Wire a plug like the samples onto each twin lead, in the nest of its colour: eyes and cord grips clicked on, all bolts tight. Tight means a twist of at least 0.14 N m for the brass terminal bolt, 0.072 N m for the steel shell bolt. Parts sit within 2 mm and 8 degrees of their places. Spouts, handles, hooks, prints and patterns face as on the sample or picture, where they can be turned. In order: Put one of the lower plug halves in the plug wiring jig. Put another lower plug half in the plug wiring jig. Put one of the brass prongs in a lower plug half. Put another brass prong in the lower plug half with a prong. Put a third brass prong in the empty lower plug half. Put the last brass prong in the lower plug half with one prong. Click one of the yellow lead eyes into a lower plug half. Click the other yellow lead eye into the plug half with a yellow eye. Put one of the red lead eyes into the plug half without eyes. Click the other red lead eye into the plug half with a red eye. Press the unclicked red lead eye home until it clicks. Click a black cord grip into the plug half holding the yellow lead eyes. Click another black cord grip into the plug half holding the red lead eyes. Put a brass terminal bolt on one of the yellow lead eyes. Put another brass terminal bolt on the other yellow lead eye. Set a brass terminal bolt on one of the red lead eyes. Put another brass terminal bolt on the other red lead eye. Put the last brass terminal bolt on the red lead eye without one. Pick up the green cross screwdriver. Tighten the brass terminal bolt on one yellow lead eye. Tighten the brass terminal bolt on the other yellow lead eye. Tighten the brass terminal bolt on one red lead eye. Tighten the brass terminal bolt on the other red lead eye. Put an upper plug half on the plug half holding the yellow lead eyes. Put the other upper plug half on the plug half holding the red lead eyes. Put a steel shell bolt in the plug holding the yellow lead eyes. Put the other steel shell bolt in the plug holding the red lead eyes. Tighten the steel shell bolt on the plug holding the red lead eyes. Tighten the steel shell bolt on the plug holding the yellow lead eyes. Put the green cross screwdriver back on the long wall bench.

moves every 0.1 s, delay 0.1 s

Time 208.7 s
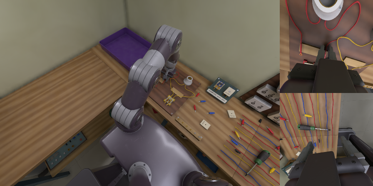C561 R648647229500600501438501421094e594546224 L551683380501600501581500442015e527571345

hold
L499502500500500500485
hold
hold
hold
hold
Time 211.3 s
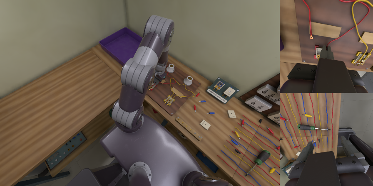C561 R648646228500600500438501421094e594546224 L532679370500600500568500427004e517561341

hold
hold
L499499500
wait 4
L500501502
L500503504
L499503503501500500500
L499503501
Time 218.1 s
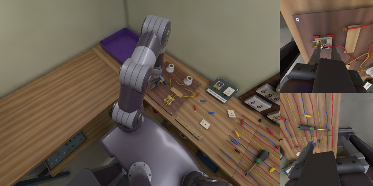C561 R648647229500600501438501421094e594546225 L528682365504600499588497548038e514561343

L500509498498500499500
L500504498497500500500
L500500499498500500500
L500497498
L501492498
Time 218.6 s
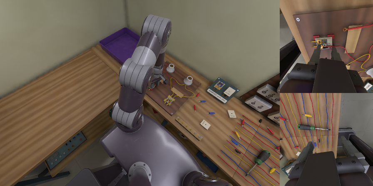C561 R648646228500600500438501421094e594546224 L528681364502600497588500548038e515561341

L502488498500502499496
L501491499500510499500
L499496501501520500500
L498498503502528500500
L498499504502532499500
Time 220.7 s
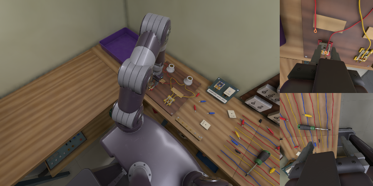C561 R648646228500600500438501421094e594546224 L527677368500600501570500429034e513559339

L499494500
L500490502
L504492512501499500500
L508496524500498500482
L511499534500497500500
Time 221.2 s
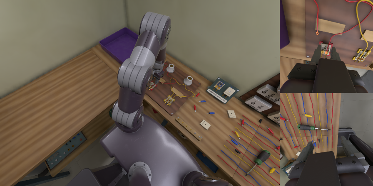C561 R648646229500600501438501421094e594546224 L529674372500600501571501430033e513558339

L513499540500497500500
L512499537500497500500
L510499532501497499500
L507500525501498499500
L505501517501499500500
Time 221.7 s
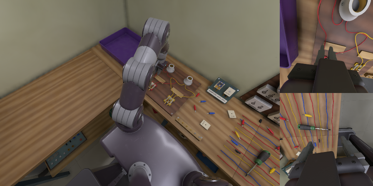C561 R648646228500600500438501421094e594546223 L535674391500600500575500434016e515566347

L503504509501499500500
L501505502
hold
L499500499
hold
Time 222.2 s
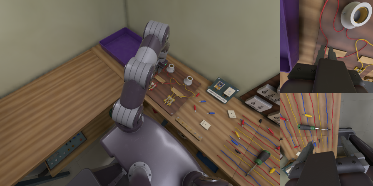C561 R648646228500600500438501421094e594546224 L537676394500600501576500435016e516570349

hold
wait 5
L499504499
L499510498
L499513498500501500500
L500512498
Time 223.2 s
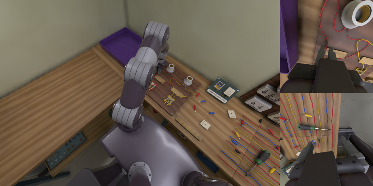C561 R648646228500600500438501421094e594546224 L536678394500600501576500435016e517571350

L500509499
L499507499
hold
hold
L499501499500500500484
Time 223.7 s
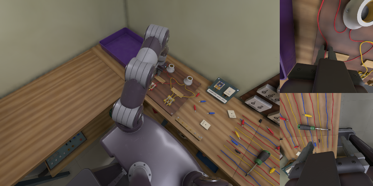C561 R648646228500600500438501421094e594546224 L537683394500600501575500434016e517574352

hold
hold
hold
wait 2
L499496499
L498490497
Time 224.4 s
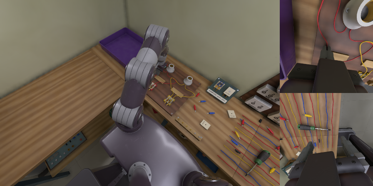C561 R648647228500600500438501421094e594546224 L537683394500600501575500434003e517574351

L493487488
L488489476500501500500
L485493469
L485497468499501500500
L487499473499501500500
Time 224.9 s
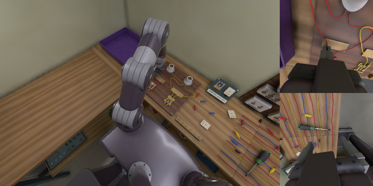C561 R648646228500600500438501421094e594546224 L531678383501600502574501433003e515566346

L490500479
L493501487
L496502493
hold
L499500499
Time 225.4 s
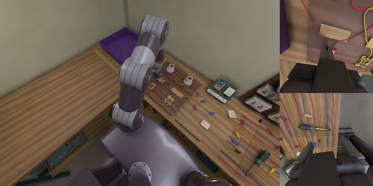C561 R648646228500600500438501421094e594546224 L528679375500600501574500433003e513562343

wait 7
L501501500
L503503500
L502504500
Re500501500 L500504500e503502505
L500503500
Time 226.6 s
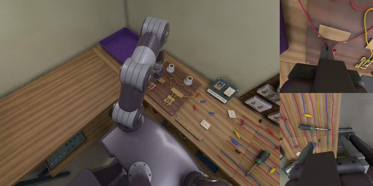C561 R648647228500600500438501421094e594546224 L529681375500600501574500433003e514564343

L499502499
L499501499
L499500499
hold
hold
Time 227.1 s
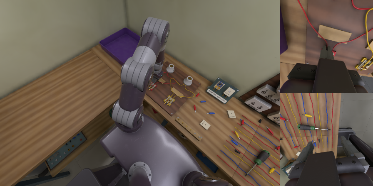C561 R648647228500600500438501421094e594547224 L529683375500600501574500433003e514565345

hold
L499500499500500500510
L499500499500500500506
hold
L500499500
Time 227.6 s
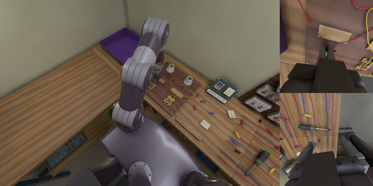C561 R648647228500600500438501421094e594547224 L529683375500600501574500433009e514565345

hold
hold
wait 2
L499493499
L499487499500502500500
L497486499500511500500
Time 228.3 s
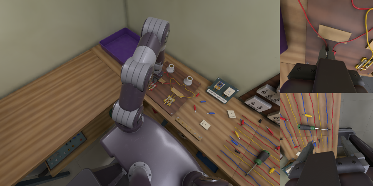C561 R648647228500600500438501421094e594547224 L529682375500600501574500433009e514564344

L495488498500521501529
L493492498500528501500
L492497497500533502500
L492499497500536502500
L493499497499536502500
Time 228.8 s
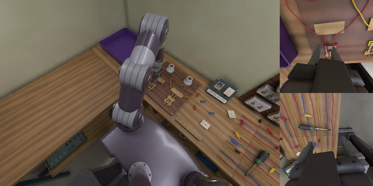C561 R648647228500600500438501421094e594547224 L526677374499600501540501408038e513560342

L492499497499535502500
L492499497499534502500
L493500497499530501500
L494501497498526501500
L494502498499522501500
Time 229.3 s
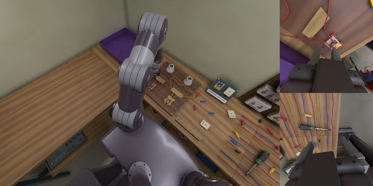C561 R648647228500600500438501421094e594547224 L522677373496600501476500403038e511559341

L495503499499517501500
L497503499499510501500
L499504499500505500500
hold
L499500499500501500500
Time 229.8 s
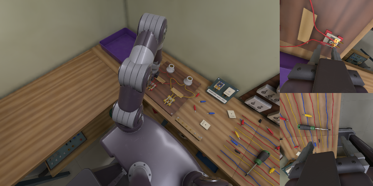C561 R648647228500600500438501421094e594547224 L521679372495600501451498413038e511560343

hold
hold
L499502500
L499505500
L499505499501499500500
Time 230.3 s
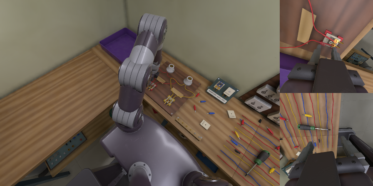C561 R648647228500600500438501421094e594547224 L520679372494600501450498414038e511561343

L499504499
L501502498500500500500
L502500497
L502499497
L502499496
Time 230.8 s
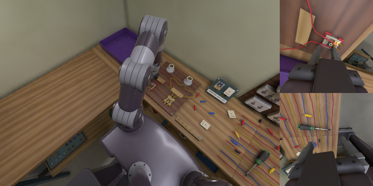C561 R648647228500600500438501421094e594547224 L521682372494600501450498413038e512562343

hold
L500500499
L500501499501500499500
L500502499503500499500
L499503499503500499500
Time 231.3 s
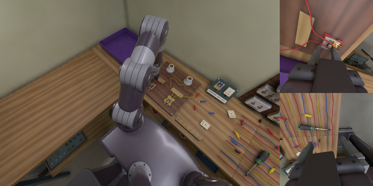C561 R648647228500600500438501421094e594547224 L522682371495600501450499413038e513562343

L499504499502500498500
L499507499
L499509499501500499500
L499511499
L499513500501500500500
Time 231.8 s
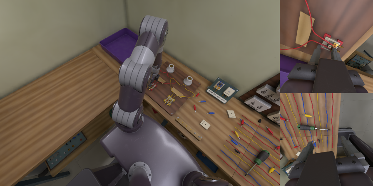C561 R649647229500600501438501421094e594547225 L522682372497600505450503413038e513562344

hold
hold
hold
hold
hold
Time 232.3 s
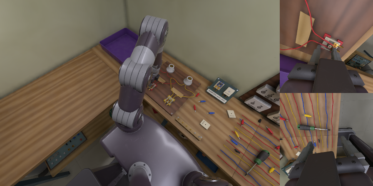C561 R649647229500600501438501421094e594547225 L522682372497600505450503413038e513562344

L498508500500500500500
L498502500499500501500
L498499500
L499495501
L498491501
L497488501500498499496
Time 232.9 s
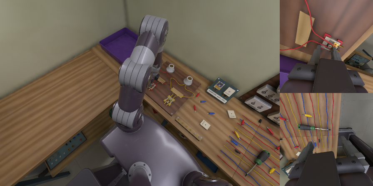C561 R648647228500600500438500421094e594547224 L522682371495600503450501413038e512562342

L499491501500489499500
L501495500501480499500
L503498499501473498500
L504499498500468498500
L504500498500466498500
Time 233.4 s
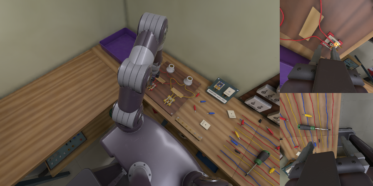C561 R648647228500600500438500421094e594547224 L522678371497600503476502403034e511559341

L504500498500466498500
L503499498500467498500
L503499497500468498500
L503500497500471499500
L503500498500476499500
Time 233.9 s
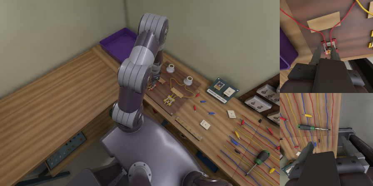C561 R648647228500600500438501421094e594547224 L524678370499600502539502408034e512559340

L502500499500481499500
L501499499499485499500
L501499499499490499500
L500500499500494499500
hold
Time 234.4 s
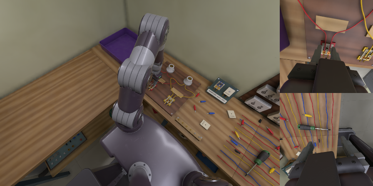C561 R648647228500600500438501421094e594547224 L526678370500600501568501427034e512559340

hold
hold
L505500501500501500478
L511500502500503500500
L515501504500504500500
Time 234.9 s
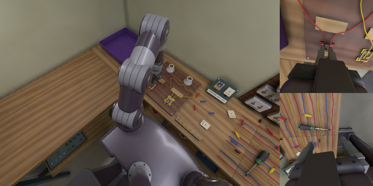C561 R648647228500600500438501421094e594547224 L528678370500600501569500427012e513560340

L516502504500505500500
L511504503
L505504501
L501502500
hold
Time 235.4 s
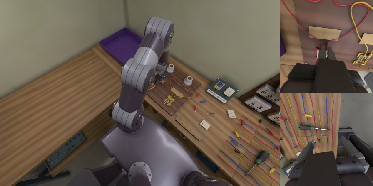C561 R648647228500600500438501421094e594547224 L533680372500600501565500424012e517563341

hold
hold
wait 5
L499503500500502500500
L499505499500503500500
L500505499
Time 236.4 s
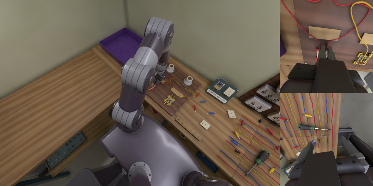C561 R648647228500600500438501421094e594547224 L533681372500600501564500423012e517563342

L500504500
hold
hold
L499499499501500500488
hold
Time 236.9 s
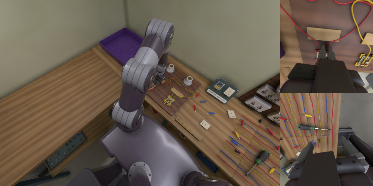C561 R648647228500600500438501421094e594547224 L534683372500600501563500422012e518565343

L499499500500500500500
hold
hold
L500500499
hold
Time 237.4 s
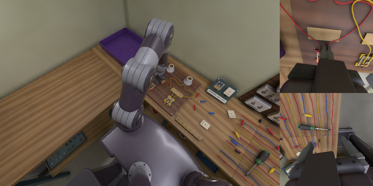C561 R648647228500600500438501421094e594547224 L533683372500600501563501422004e518565342

hold
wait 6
L498496500503498496500
L498493499506496493500
L497493496
L495495495501499499500
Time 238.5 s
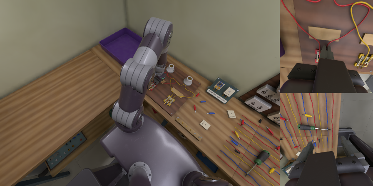C561 R648647228500600500438500421094e594547224 L533682371505600506565501424004e516562341

L495498495
L495499495
hold
hold
L501500501
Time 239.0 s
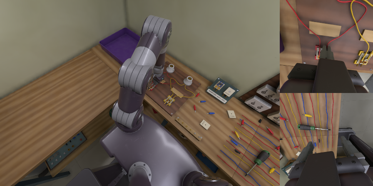C561 R648647228500600500438500421094e594547224 L531680369506600507566501425004e515561340

L503501504
L503502504
L502502502
L501501501
L500501500
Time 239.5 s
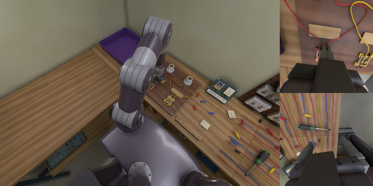C561 R648647228500600500438501421094e594547224 L533681371506600506566501425004e515562341

L499501499
L499501499
hold
hold
hold
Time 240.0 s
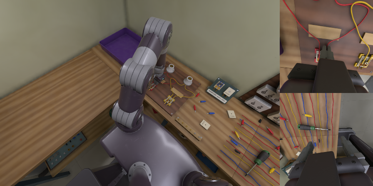C561 R648647228500600500438501421094e594547224 L533682371506600506566501425004e516563341

hold
hold
hold
hold
hold
L499499500500500500510
L499499500500500500506
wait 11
L500494499
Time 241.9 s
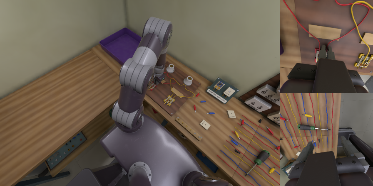C561 R648647228500600500438501421094e594547224 L533682371506600506566501425009e516563341

L499488499500498500500
L498487497499490500500
L498488495497480499529
L498492494496472500500
L497497493495467501500
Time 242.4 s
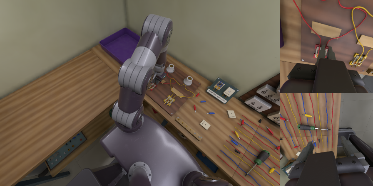C561 R648647228500600500438501421094e594547224 L532677370506600505577499436026e515559339

L496499492496465501500
L496499492496465501500
L497499492496466501500
L497500492496466502500
L497500492497469502500
